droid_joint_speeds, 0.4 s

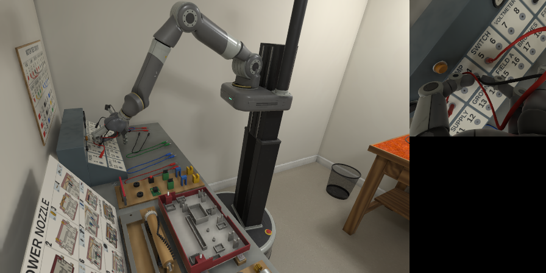R joints -15 56 -8 99 51 -20 106, 772 25 123, 63 -20 -75, -61 -72 -32, 11, tips 0 -18 158, 30 124 157, 0 16 160, -30 124 157. Torso joints 920. Base. Camera 566 1036 609, -26 -87 -43, -96 26 6

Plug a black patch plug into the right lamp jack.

[0.00, 0.00, 0.00, 0.00, 0.00, 0.00, 0.00, 0.98, 0.000, 0.008, -0.002, 0.000, 0.000, 0.000, 0.000, 0.000, 0.000, 0.000, 0.000, 0.000, 0.000, 0.000, 0.000, 0.000]
